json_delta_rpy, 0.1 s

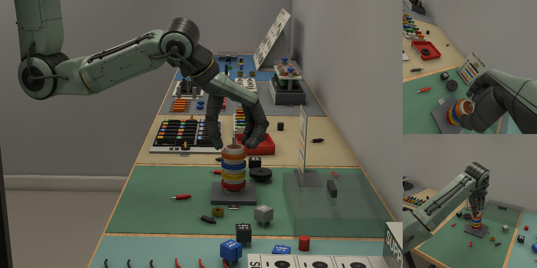R 496 -105 131, 1 -2 -100, 97 25 1, 47, tips 20 23 149, 27 89 150, 5 89 150, -16 90 146. Camera 320 -1326 515, 8 95 -29, 100 -9 0

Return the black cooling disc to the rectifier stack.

{"arm": {"position": {"x": -0.1, "y": 0.1, "z": 15.7}, "grip": 0.55, "thumb": {"thumb_x": 0.0, "thumb_y": -3.3, "thumb_z": 0.0}, "index": {"index_x": 0.0, "index_y": 3.4, "index_z": 0.0}, "middle": {"middle_x": 0.0, "middle_y": 3.4, "middle_z": 0.0}, "ring": {"ring_x": 0.0, "ring_y": 3.5, "ring_z": 0.0}}}
